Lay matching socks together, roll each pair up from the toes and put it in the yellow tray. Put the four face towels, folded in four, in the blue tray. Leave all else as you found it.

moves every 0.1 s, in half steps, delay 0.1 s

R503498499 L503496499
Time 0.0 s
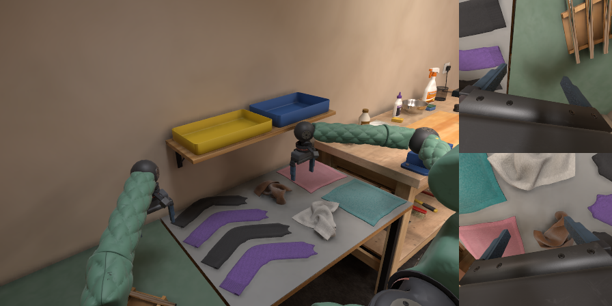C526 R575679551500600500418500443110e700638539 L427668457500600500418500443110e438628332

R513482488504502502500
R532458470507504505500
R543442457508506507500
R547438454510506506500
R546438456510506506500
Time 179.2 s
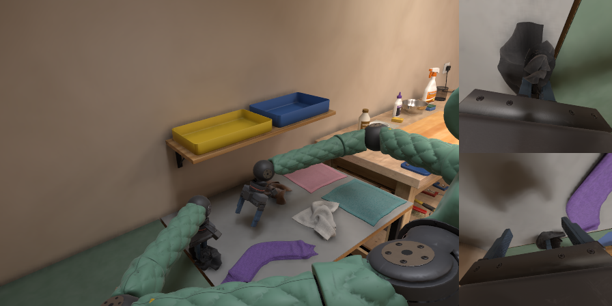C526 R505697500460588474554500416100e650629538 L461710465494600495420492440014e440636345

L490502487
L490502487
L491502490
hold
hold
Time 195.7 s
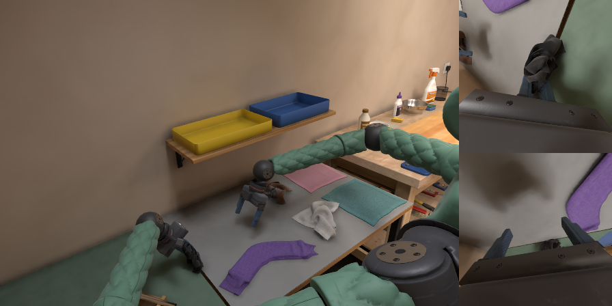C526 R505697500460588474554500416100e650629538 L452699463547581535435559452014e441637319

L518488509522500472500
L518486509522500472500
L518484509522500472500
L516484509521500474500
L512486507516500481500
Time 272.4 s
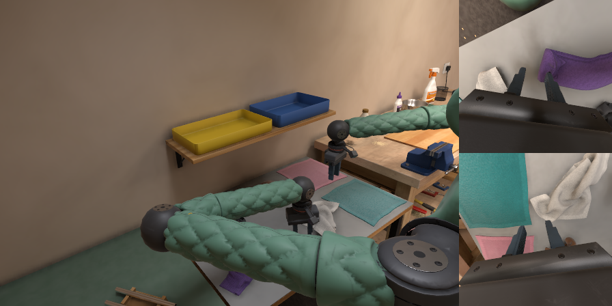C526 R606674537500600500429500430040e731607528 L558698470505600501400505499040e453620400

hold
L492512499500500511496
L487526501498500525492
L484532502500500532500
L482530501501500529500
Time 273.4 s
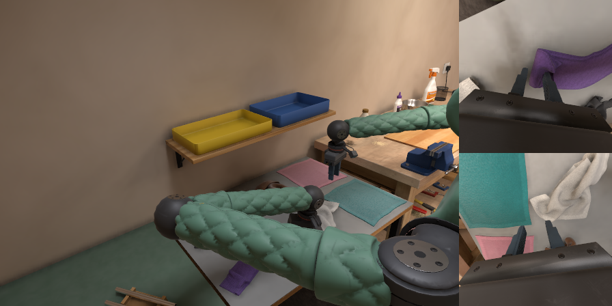C526 R606674536500600500429500430040e731607528 L554709471483599500401483498032e459621409

L501518498500500500496
L499512497501500498500
L494504498502500496491
L493502497
L493504497500500496494
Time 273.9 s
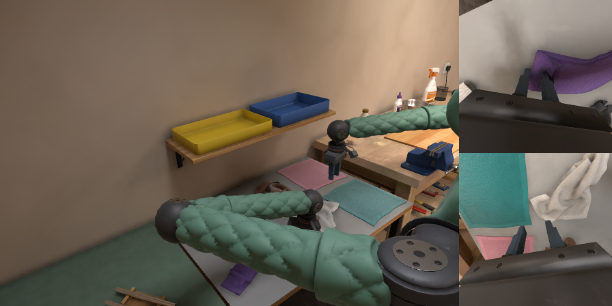C526 R606674536500600500429500430040e731607528 L554712471484599500401484498023e459623409

L494504498500500496500
L495504496500500496496
L493504497500500496500
L493506497500500496496e495504491
L493506497500500496500e495504491
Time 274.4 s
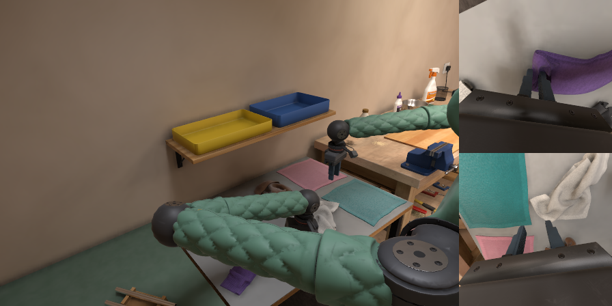C526 R606674536500600500429500430040e731607528 L552712471487599500401487498014e457624406

L493506495500500496495e495504491
L493506495500500496495e499510493
L495506496
hold
L497506497
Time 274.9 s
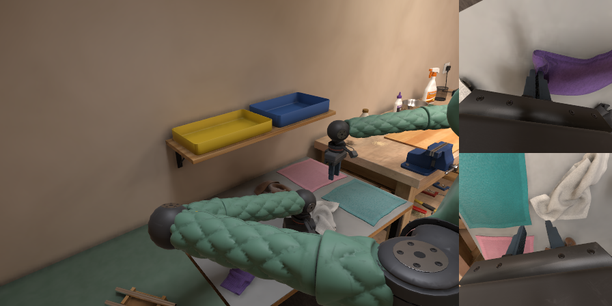C526 R606674536500600500429500430040e731608528 L551712471490599500401490498004e456623404

L497506497500500500490
hold
hold
L497498497499500491500
L494490498499500480500
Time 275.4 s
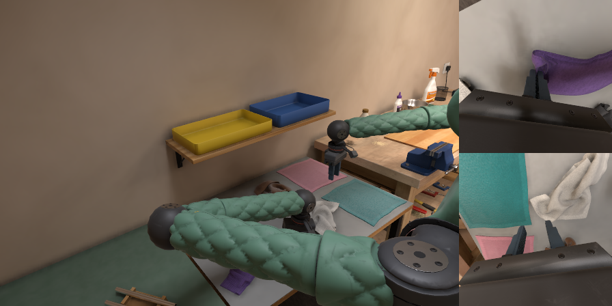C526 R606674536500600500429500430040e731608528 L551712471491600501400491499003e455623403

L493484497500500474500
L493480497502500473500
L495478496502500473500
L495478496501500472500
L492480499500500474500
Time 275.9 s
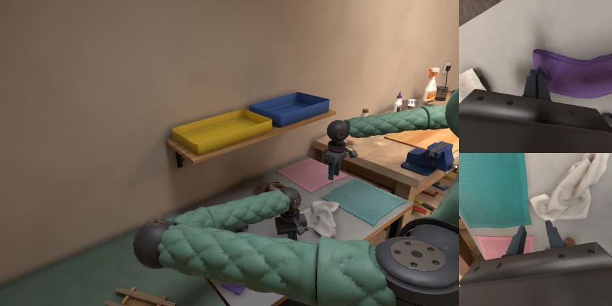C526 R606674536500600500429500430040e731608528 L550708471513599501401514499003e450626391

L487484499502500475500
L484486498502500473500
L484486496501500472500e485518451
L484484496501500472500e491516459
L484486498501500472500
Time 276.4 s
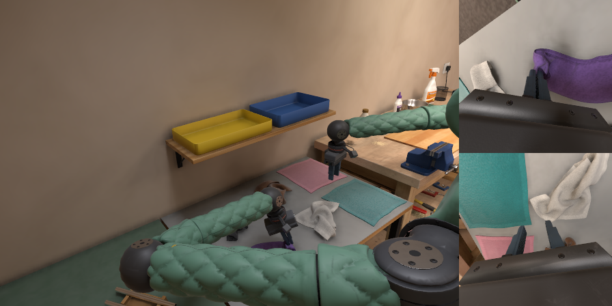C526 R606674536500600500429500430040e731608528 L546704471537593501407537499003e445630378

L481492499499500470500
L477498497501500466500
L474502496502500464500
L471502497502500464500
L475504498501500470500
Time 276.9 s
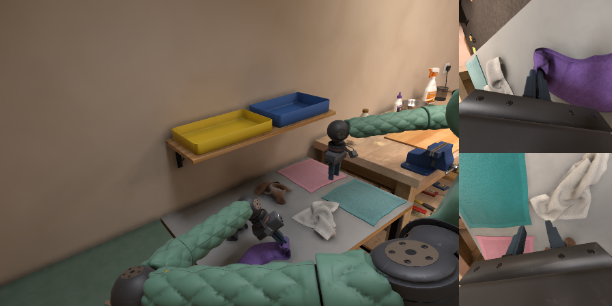C526 R606674536500600500429500430040e731608528 L540703471562578501422562499003e443637364

L482508497501500477500
L484510498502500479500
L484510498501500481500
L486508498500500485500
L486508497500500489500
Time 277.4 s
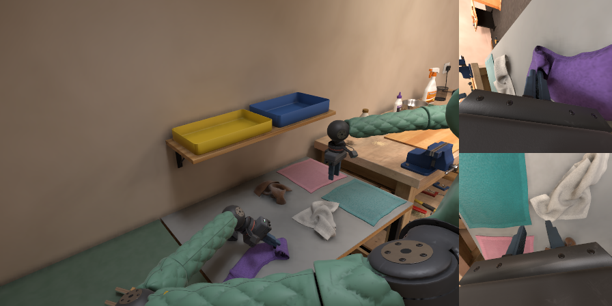C526 R606674536500600500429500430040e732608528 L535706471577564502436577500003e444646356

L489508495500500489500e504514500
L488506497501500492500
L494504498
L499502497501500498500
hold
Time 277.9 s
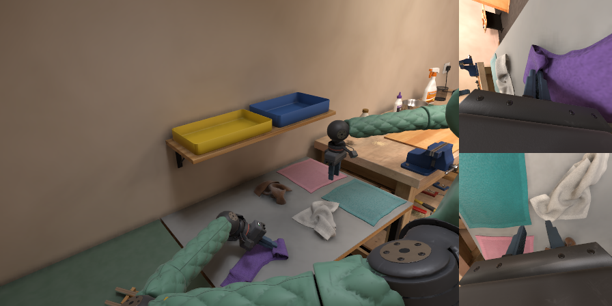C526 R606674536500600500429500430040e732608528 L532708471581559502441581500003e444649354

hold
L501494498500500500510
L503492499500500500512
L503492497
L503492497500500500511
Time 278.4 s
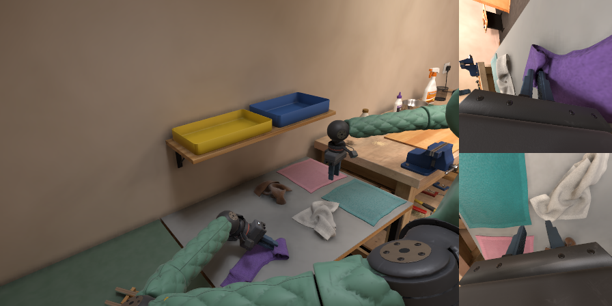C526 R606674536500600500429500430040e732608528 L533708471581559502441581500015e444649354

L503492497
L503492499
L494492498
L482492497499500502500
L476492497500500504500
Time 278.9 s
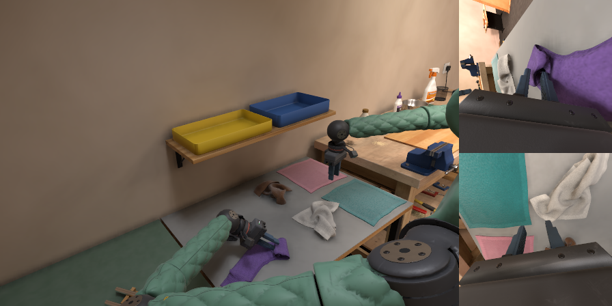C526 R606674536500600500429500430040e731608528 L532706471581559502441581499022e444648354

L475492498500500504503
L475494498
L477492497500500504500
L491484496500500515503
L505476498500500526505
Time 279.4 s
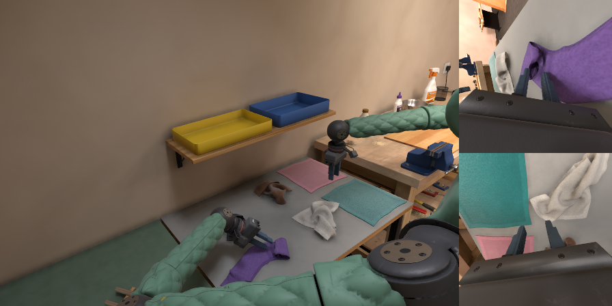C526 R606674536500600500429500430040e732608528 L526705471578562502438578499028e443646352

L512470498500500532500
L512470498500500532500e494454532
L512468498498500532500e494448536
L512470498498500532504
L522482498500500532500
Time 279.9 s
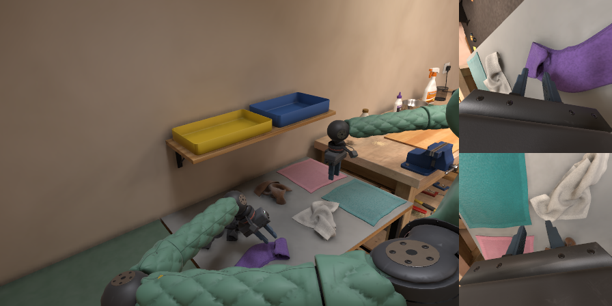C526 R606674536500600500429500430040e732608528 L529697471558582501418558499034e441634357

L533496498499500534500
L538500498499500534500
L539500499499500534504
L538500498499500534500
L538500498499500534500
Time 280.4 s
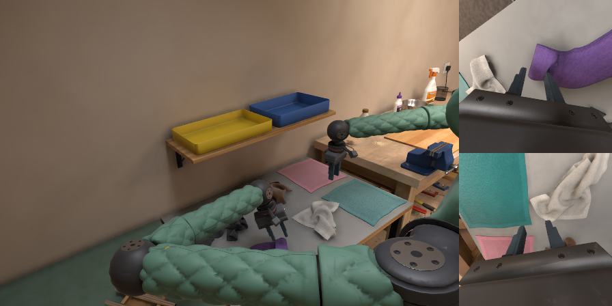C526 R606674536500600500429500430040e731607528 L538697471530595501405530498038e443625371

L538498498501500535500
L535498499500500532500e527474582
L522496498501500520500e520480556
L508496497501500507503
hold
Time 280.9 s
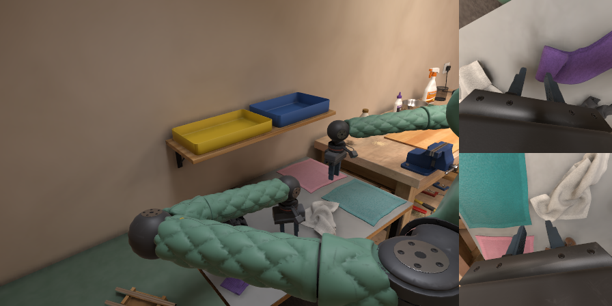C526 R606674536500600500429500430040e731607528 L546697471505600501400505498038e448618390

hold
hold
hold
hold
L501498498
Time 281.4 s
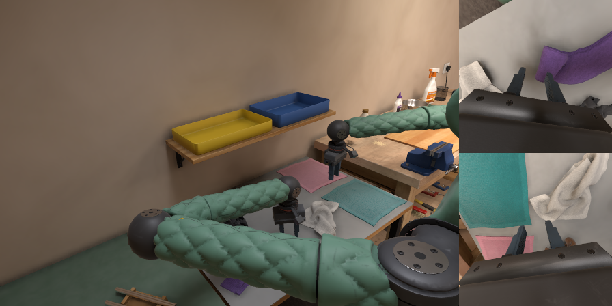C526 R606674536500600500429500430040e731608528 L546697471506600501400506498041e448618390

L497508497499500508497
L491524496499500519500
L486534498499500528500
L484536498501500530500
L488534497500500526500
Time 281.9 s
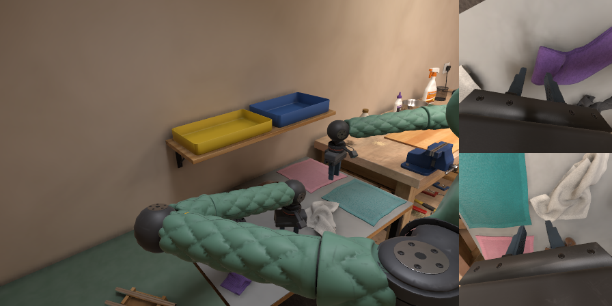C526 R606674536500600500429500430040e731608528 L544703471491600500400491498038e451617395

L494526498499500513500
L497522497
L499520497
L499520497
L501520498e505510509
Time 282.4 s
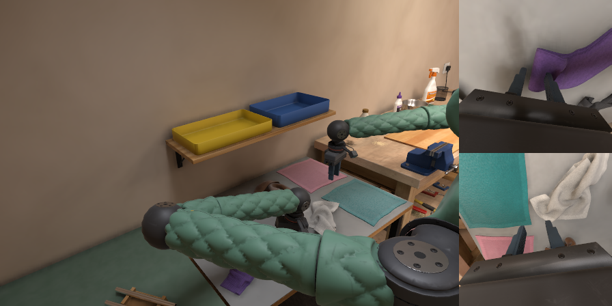C526 R606674536500600500429500430040e731607528 L542710471483599500401483498038e453620400

L499516497500500500494
L496506498501500498500
L494502498502500496489
L494502498500500496500
L494504498500500496495
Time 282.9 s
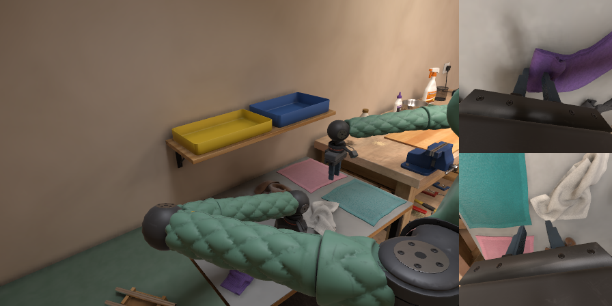C526 R606674536500600500429500430040e731608528 L542712471484599500401484498027e453621400

L494504498500500496500
L495504496500500496495
L493506497500500496500
L493506497502500494494
L493506497
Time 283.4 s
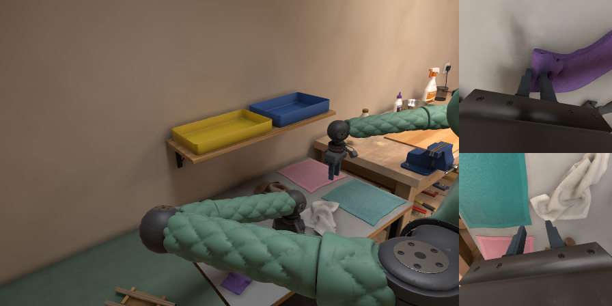C526 R606674536500600500429500430040e731608528 L540712471486599500401486499014e452621398

L493506497500500496496
L493506497500500496500
L493506497500500496495
L493506495499500497495
hold
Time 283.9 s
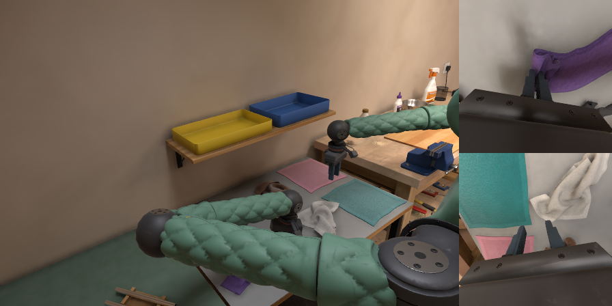C526 R606674536500600500429500430040e731608528 L539712471490599500401490499006e451621395

L497506497500498500500
hold
L497508497500500500490
hold
hold
hold
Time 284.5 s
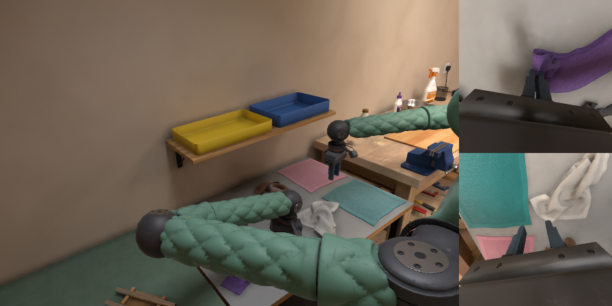C526 R606674536500600500429500430040e731608528 L539712471490599500401490499006e451621395

L493498495500494489500
L490490494502488479500
L490484494502486473500
L491478494502488473500
L493474495504488474500
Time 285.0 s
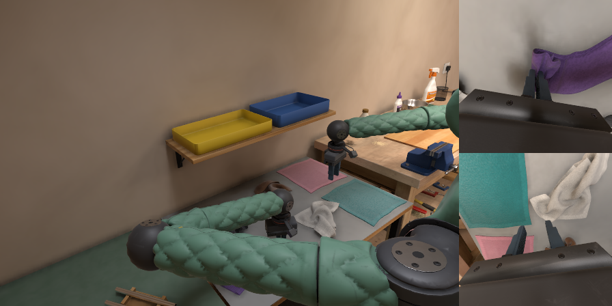C526 R606674536500600500429500430040e731608528 L537710470504600501400504491005e447623387

L493476495504488474500
L487480495504486474500e484512444
L481482492504486474500e484512439
L480482492506486474500e486516438
L480484492507486473500e488522435
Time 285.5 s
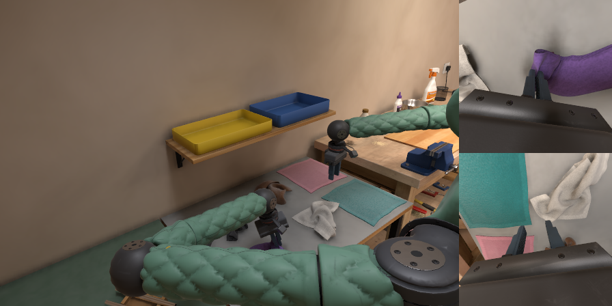C526 R606674536500600500429500430040e731607528 L534704469526596506406527480005e443625371

L480482492507488473500e489516437
L478484491509488473500
L478490491508488475500
L479498489507488477500
L478500491509488478500
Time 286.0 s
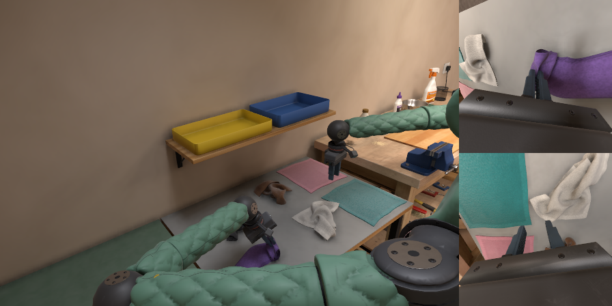C526 R606674536500600500429500430040e732608528 L529701468547587516418550473005e440629354

L476502490509488478500
L474502489509488478500
L476502490509488478500
L478506491508488480500
L479510489510488480500
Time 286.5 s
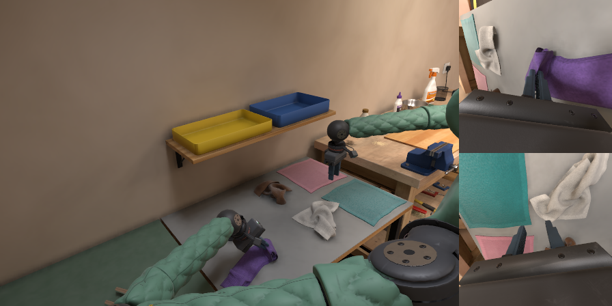C526 R606674536500600500429500430040e731608528 L522702466561574528432567469005e440635338

L479510489510490480500
L476510490509490482500
L479510494508492486500
L483510493506494491500
L486510492503496493500
